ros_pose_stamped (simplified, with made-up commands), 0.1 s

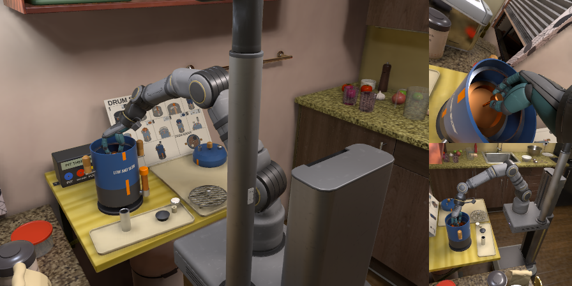R 553 186 186, -2 4 -100, 61 79 2, 12, tips 14 26 104, 21 49 106, 5 51 105. Base. Camera -489 519 718, 74 -52 -43, -57 -82 0
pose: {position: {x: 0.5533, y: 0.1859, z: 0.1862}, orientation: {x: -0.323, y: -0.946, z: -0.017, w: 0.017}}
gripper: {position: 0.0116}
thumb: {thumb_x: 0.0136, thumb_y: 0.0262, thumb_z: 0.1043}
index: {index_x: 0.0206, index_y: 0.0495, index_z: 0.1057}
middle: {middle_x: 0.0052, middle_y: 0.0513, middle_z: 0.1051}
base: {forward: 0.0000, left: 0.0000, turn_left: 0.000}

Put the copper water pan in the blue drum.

pose: {position: {x: 0.5532, y: 0.1864, z: 0.1838}, orientation: {x: -0.323, y: -0.946, z: -0.017, w: 0.017}}
gripper: {position: 0.0000}
thumb: {thumb_x: 0.0156, thumb_y: 0.0400, thumb_z: 0.0997}
index: {index_x: 0.0186, index_y: 0.0409, index_z: 0.1028}
middle: {middle_x: 0.0050, middle_y: 0.0456, middle_z: 0.1028}
base: {forward: 0.0000, left: -0.0001, turn_left: 0.000}
